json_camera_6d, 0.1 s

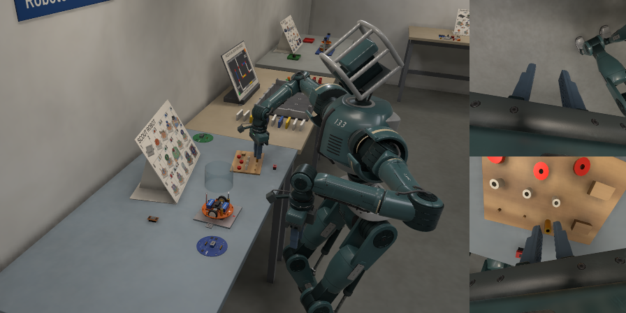R 104 -7 1963, -4 88 48, -35 -46 82, 19. L 179 240 1245, -3 88 48, 44 -42 79, 37. Base. Camera 1819, 4 -88 -48
{"right": {"position": [0.104, -0.007, 1.963], "rotation": [-0.936, 0.138, -0.324, -0.350, -0.462, 0.815], "gripper": 0.019}, "left": {"position": [0.179, 0.240, 1.245], "rotation": [-0.896, -0.236, 0.377, 0.444, -0.419, 0.792], "gripper": 0.037}, "base": [0.000, 0.000, 0.000]}

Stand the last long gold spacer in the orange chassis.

{"right": {"position": [0.104, -0.007, 1.963], "rotation": [-0.936, 0.145, -0.320, -0.350, -0.463, 0.814], "gripper": 0.000}, "left": {"position": [0.178, 0.240, 1.245], "rotation": [-0.896, -0.236, 0.377, 0.444, -0.419, 0.792], "gripper": 0.037}, "base": [0.000, 0.000, 0.000]}
